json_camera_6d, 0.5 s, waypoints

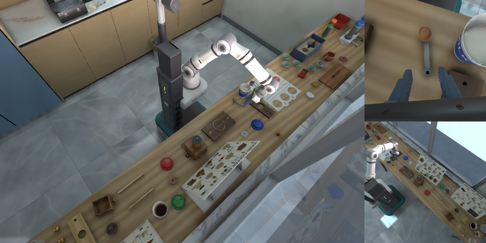R 452 -145 1399, -37 30 88, 44 -78 45, 42. Base. Camera 1212, 1 -50 -87
{"arm": {"position": [0.452, -0.145, 1.399], "rotation": [-0.815, -0.557, -0.159, 0.442, -0.775, 0.451], "gripper": 0.042}, "base": [0.000, 0.000, 0.000]}

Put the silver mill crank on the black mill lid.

{"arm": {"position": [0.453, -0.118, 1.452], "rotation": [-0.805, -0.571, -0.161, 0.454, -0.768, 0.453], "gripper": 0.042}, "base": [0.000, 0.000, 0.000]}
